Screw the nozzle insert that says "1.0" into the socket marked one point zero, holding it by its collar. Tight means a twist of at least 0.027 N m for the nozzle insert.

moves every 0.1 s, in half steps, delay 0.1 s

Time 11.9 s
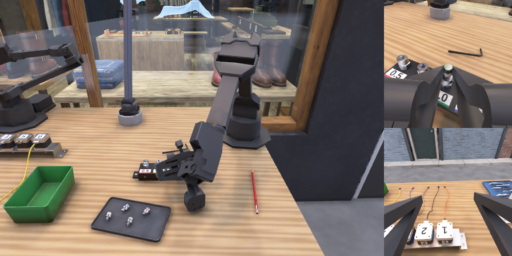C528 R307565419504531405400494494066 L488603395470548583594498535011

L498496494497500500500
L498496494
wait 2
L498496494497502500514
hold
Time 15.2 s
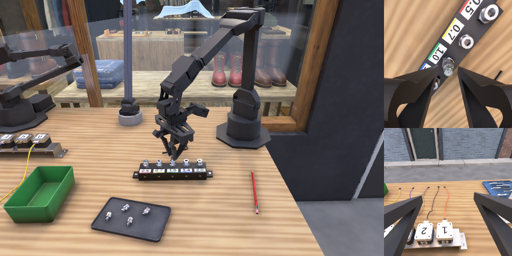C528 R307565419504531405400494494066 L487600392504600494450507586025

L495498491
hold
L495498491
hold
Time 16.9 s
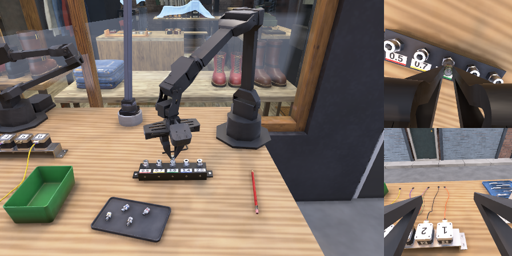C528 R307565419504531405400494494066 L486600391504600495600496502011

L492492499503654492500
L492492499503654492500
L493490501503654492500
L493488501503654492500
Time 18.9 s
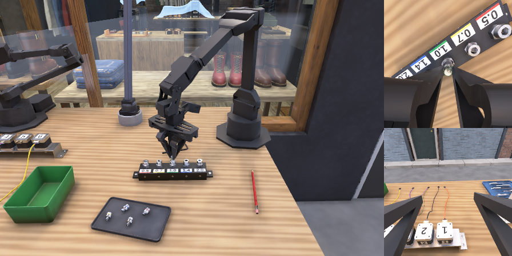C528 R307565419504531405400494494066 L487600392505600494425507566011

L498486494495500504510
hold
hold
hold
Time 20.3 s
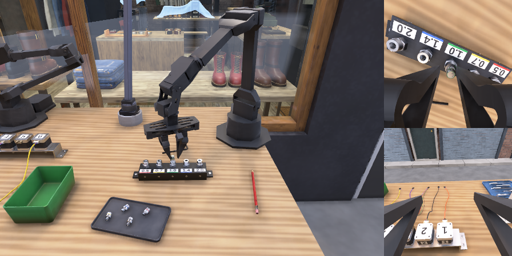C528 R307565419504531405400494494066 L487600392505600493413501451021

L495486497490348513500
L495486497490348513500
L495486497490348513500
L495486497492348512500
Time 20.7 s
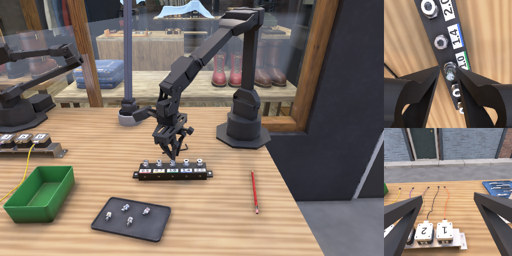C528 R307565419504531405400494494066 L487600392505600493469495405021

L495488497493348514500
L493488495492348515500
L492488494490346513500
L494488492490346513500
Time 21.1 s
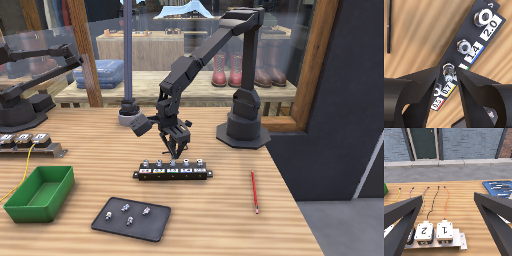C528 R307565419504531405400494494066 L487600392505600495560492420021

L494488492490346513500
L494488492490348513500
L494488492490348513500
L494488492490348513500
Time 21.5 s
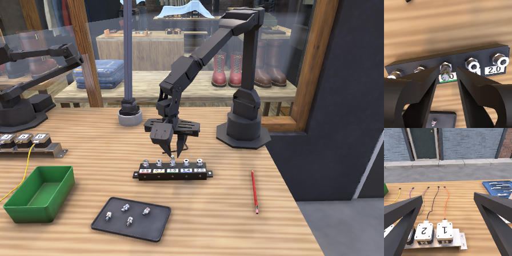C528 R307565419504531405400494494066 L487600392505600495600494494021

L492488494490348513500
L494488492490348513500
L494488492490348513500
L495488494490348513500
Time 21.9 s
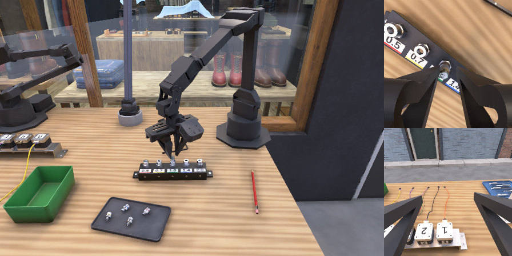C528 R307565419504531405400494494066 L487600393505600495571500571021

L495488494490348513500
L496488493490346513500
L496488493490348513500
L496488493490354513500
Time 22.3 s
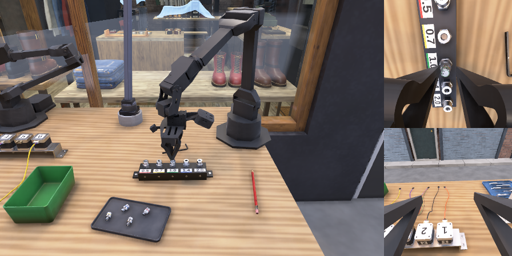C528 R307565419504531405400494494066 L487600392505600495493506600021

L496488493491394511500
L498488494494440508500
hold
hold
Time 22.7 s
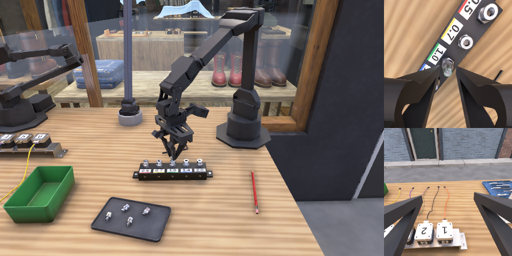C528 R307565419504531405400494494066 L487600392504600494450507586021

L497488497497498503479
hold
hold
hold
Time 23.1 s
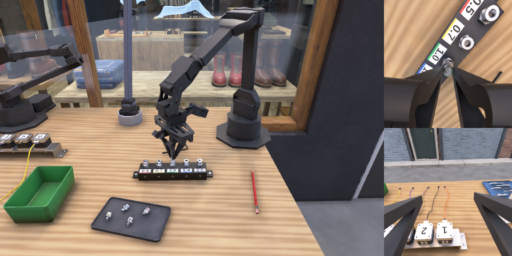C528 R307565419504531405400494494066 L487600392504600494449507586011

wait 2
L499492496500548500500
L500496494502598496500
L499494493505638493500
L498492491505648493500
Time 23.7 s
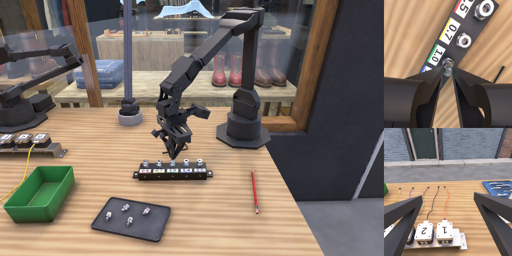C528 R307565419504531405400494494066 L487600392504600494477507597011

L497492490505650493500
L494492490505650493500
L494492490505650493500
L492492491505652493500
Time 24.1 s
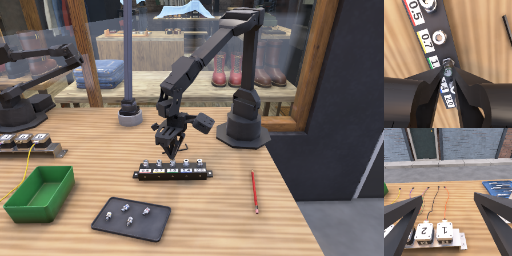C528 R307565419504531405400494494066 L487600391504600494557503582011

L491492492505652493500
L491492492503652492500
L489494493503652492500
L490494495503652492500
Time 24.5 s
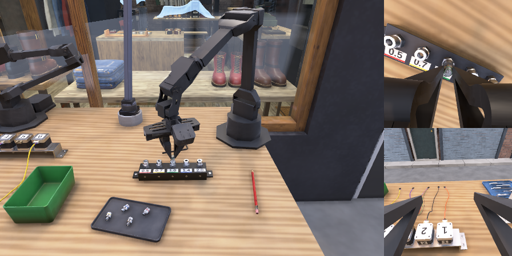C528 R307565419504531405400494494066 L486600391504600495599497511011

L489492496503652492500
L489492496503654492500
L490490498503654492500
L492488499503654492500
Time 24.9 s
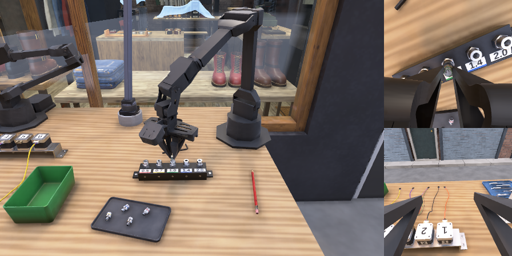C528 R307565419504531405400494494066 L486600391504600495573493433011

L493486501502654493500
L494484500502654493500
L496484501502652493500
L496484501502652493500
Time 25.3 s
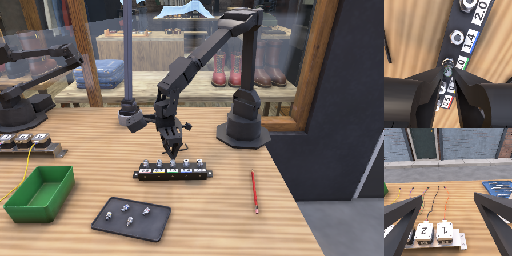C528 R307565419504531405400494494066 L486600392505600494497495400011

L496484501502652493500
L497484500500652494500
L497484500502652496500
L499486498502652496500
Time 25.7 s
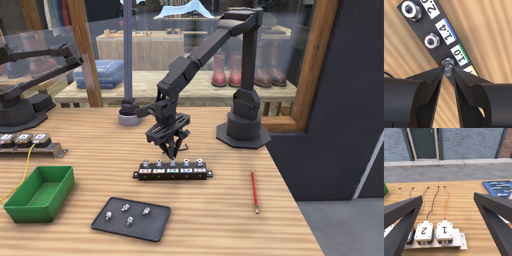C528 R307565419504531405400494494066 L486600392505600494423501436011

L500486497502652496500
L500486497502652496500
L500486497502652496500
L502486496502644496500
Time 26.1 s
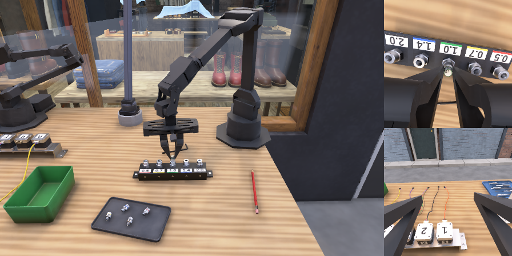C528 R307565419504531405400494494066 L486600392505600494400505505011

L499486496499604498500
L499486496498558501500
hold
hold
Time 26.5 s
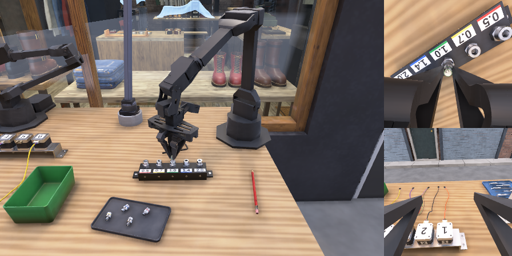C528 R307565419504531405400494494066 L487600392505600494425508566011

L497486497497502505510
hold
hold
hold
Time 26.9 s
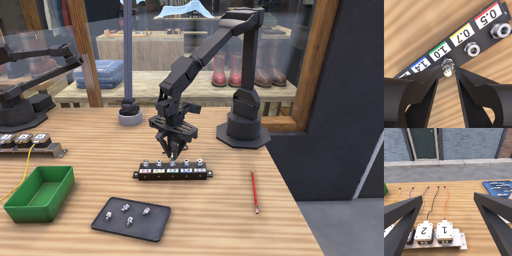C528 R307565419504531405400494494066 L487600392504600494426507567021

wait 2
L497486497494452505500
L496486495492406509500
L496486495491366511500
L495486497490354513500
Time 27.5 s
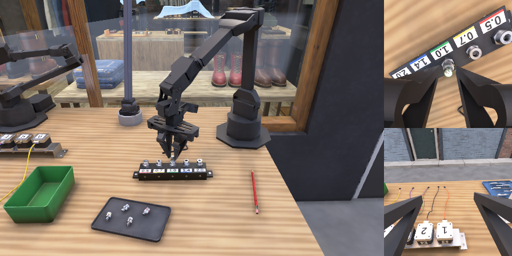C528 R307565419504531405400494494066 L487600392504600494410507542021

L495486497490350513500
L496486498490350513500
L496486498492348512500
L496486498492350512500
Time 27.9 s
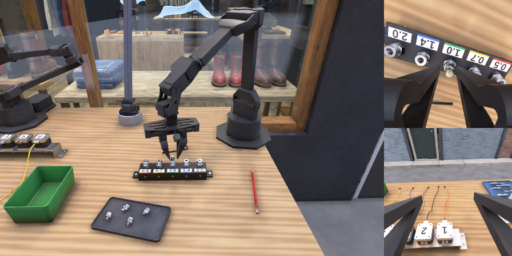C528 R307565419504531405400494494066 L487600392505600493408502461021

L495486497492348512500
L493486495490348513500
L493486495490348513500
L493486495490348513500
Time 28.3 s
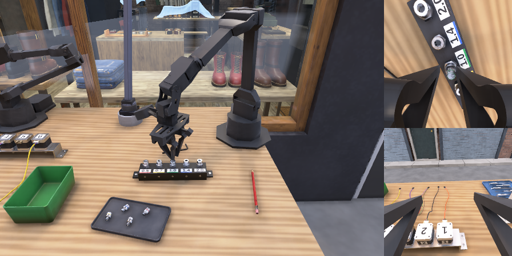C528 R307565419504531405400494494066 L487600392505600494469496405021

L492486494490348513500
L492486494490346513500
L492486494492346515500
L493486495492348515500
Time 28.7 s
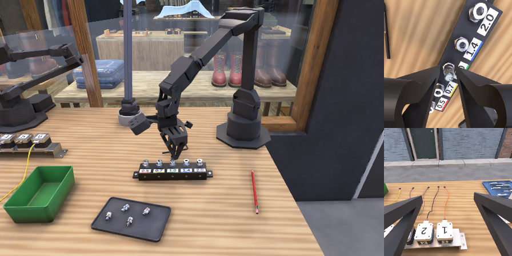C528 R307565419504531405400494494066 L487600392505600494551492415021

L493486495493348514500
L495486494493348514500
L495486494492346512500
L494486492490346513500
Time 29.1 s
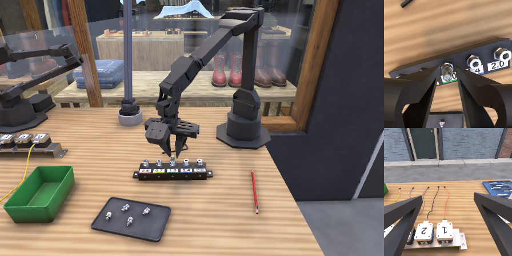C528 R307565419504531405400494494066 L487600393505600495598495482021

L494486492490346513500
L494488492490348513500
L496488493490348513500
L496488493490348513500
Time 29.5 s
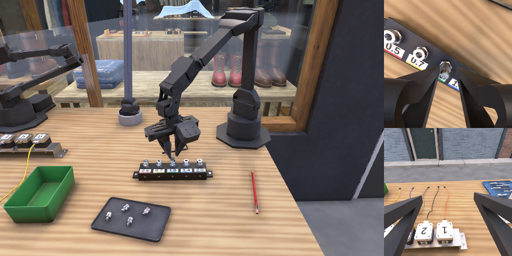C528 R307565419504531405400494494066 L487600392505600495578500563021

L496488493490348513500
L496488493490348513500
L496488493490348513500
L498488494490356513500
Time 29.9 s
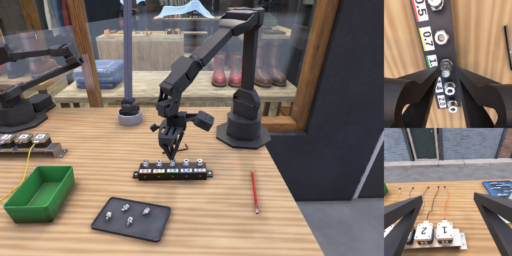C528 R307565419504531405400494494066 L487600392504600495504505600021

L498488494492394509500
hold
L497488497495476504500
hold
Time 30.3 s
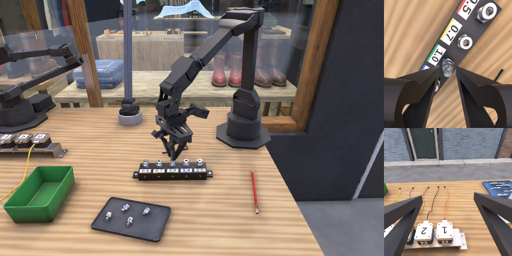C528 R307565419504531405400494494066 L487600392504600494450507586021

hold
L497488497498500504479
hold
hold
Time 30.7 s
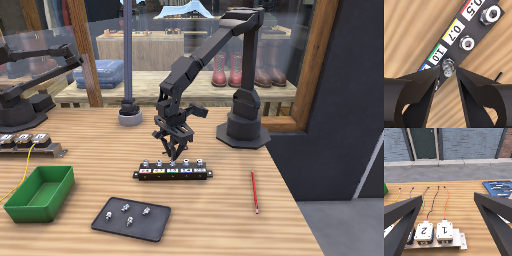C528 R307565419504531405400494494066 L487600392504600494449507586015

hold
hold
hold
L499492496500546500500
L500496497502594496500
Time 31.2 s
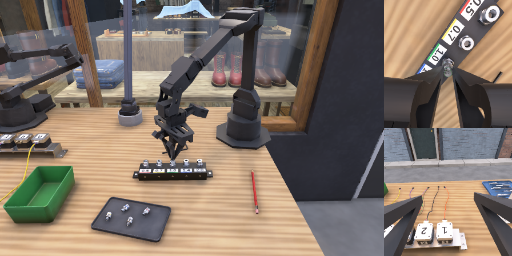C528 R307565419504531405400494494066 L487600392504600494449507586011

L500496494503632495500
L498494491505646493500
L498494491505650493500
L497494490503650492500
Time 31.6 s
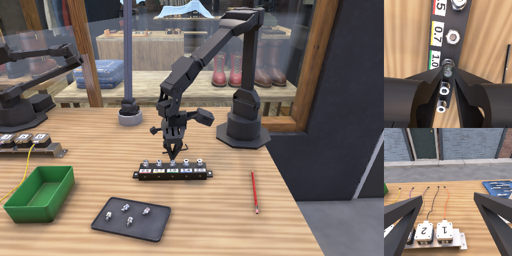C528 R307565419504531405400494494066 L487600392504600494517505598011

L495494491503650492500
L494494492503650492500
L494492492503652492500
L492492494505652490500
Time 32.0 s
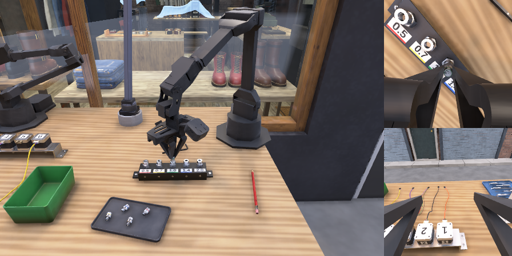C528 R307565419504531405400494494066 L487600391504600494585500553011

L491492492505654490500
L489492493505654490500
L490492495503654492500
L490492495503654492500
